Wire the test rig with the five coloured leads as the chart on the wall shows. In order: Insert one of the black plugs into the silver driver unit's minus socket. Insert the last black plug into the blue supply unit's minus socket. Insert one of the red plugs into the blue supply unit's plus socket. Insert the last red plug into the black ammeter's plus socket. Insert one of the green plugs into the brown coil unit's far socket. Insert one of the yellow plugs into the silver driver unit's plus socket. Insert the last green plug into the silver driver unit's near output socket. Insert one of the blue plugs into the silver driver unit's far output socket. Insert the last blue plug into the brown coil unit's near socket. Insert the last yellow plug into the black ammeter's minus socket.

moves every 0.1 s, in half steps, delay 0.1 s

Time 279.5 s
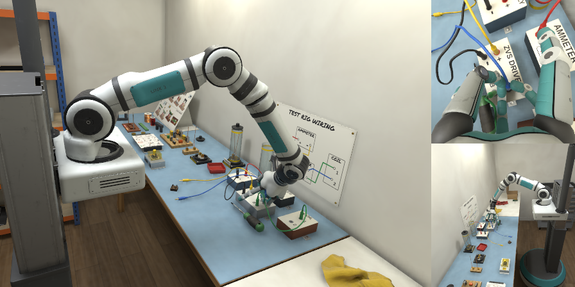C521 R555649506475579557561558446004t500498631i589471645m515513630r493505631l411471645e504524456

hold
hold
hold
hold
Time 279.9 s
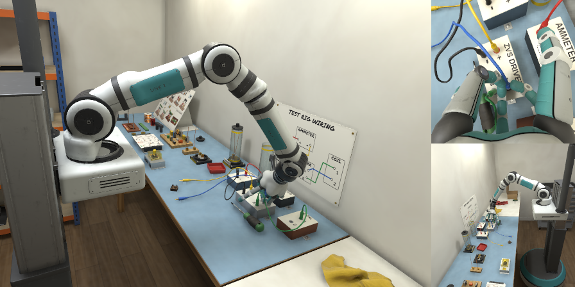C521 R555649505476580555562556446004t500498631i589471645m515513630r493505631l411471645e504523456

hold
hold
hold
hold
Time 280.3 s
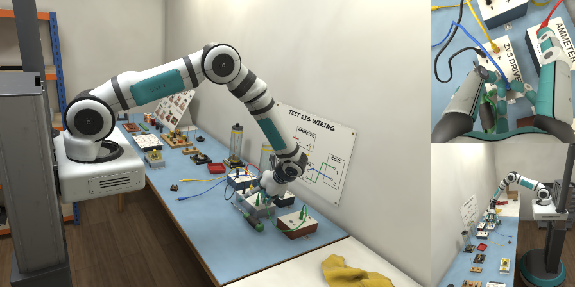C521 R555649505476580555562556446004t500498631i589471645m515513630r493505631l411471645e504523456

hold
R499502493498500491500t500515486m489493492r511489488
R500502487496498483500t500520478i501500500m486488486r515484481l499500499
R498502488494498487500t500521476m485487485r515483480
